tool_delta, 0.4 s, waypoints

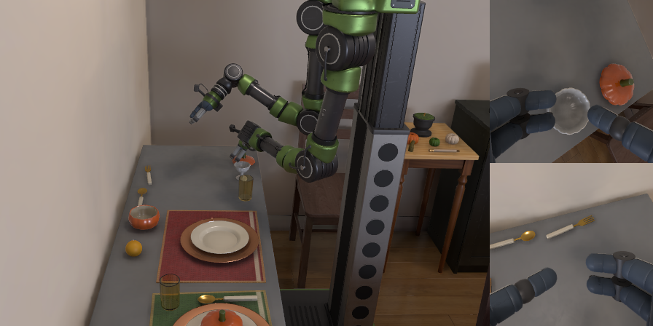R -174 757 1906, -64 76 8, 13 0 99, 26, tips 0 -22 130, 12 21 130, -12 21 131. L 11 887 1908, -32 81 50, 45 -33 83, 28, tips 0 23 130, 12 -22 131, -12 -22 130. Base. Camera 1768, 2 44 90, 100 -4 0

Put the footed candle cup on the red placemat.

R500499500500500500499t500500500i500500500m500499500 L463475561495496505499t500500500i500500500m500500500 B500500500
